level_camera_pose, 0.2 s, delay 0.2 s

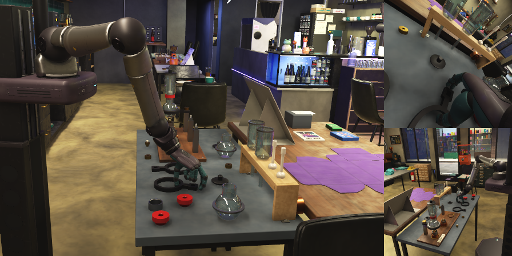R 7 529 1214, 0 100 0, 98 0 -18, 72, tips 15 3 125, 23 90 126, 7 90 125, -10 40 66, -21 40 59. Base. Camera 544, 1 26 97, 100 -3 0
R502632554500600500598500482072t500500500i500500500m500500500r500500500l500500500 B500500500

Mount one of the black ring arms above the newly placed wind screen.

R502633554500600500598500482044t501521499i500491500m499489499r500500497l500500498
